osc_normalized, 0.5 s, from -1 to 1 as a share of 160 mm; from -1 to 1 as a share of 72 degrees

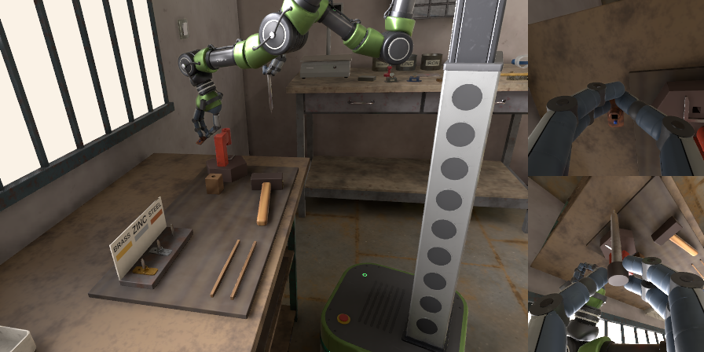R 469 42 1124, 13 37 -92, -92 40 2, 13, tips 0 -15 146, 12 15 146, -12 14 146. L 650 181 929, 29 -3 -96, -96 -6 -28, 0, tips 0 8 145, 12 0 144, -12 -12 148. Base. Camera -143 1094 1300, 48 -77 -42, -86 -51 -6

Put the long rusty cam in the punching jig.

[-0.001, -0.004, 0.001, 0.000, 0.000, 0.000, 0.99, 0.000, 0.000, 0.000, 0.000, 0.000, 0.000, 0.000, 0.000, 0.000, -0.341, -0.442, -0.159, 0.073, 0.125, 0.065, 1.00, 0.000, 0.000, 0.000, 0.000, 0.000, 0.000, 0.000, 0.000, 0.000, 0.000, 0.000, 0.000]
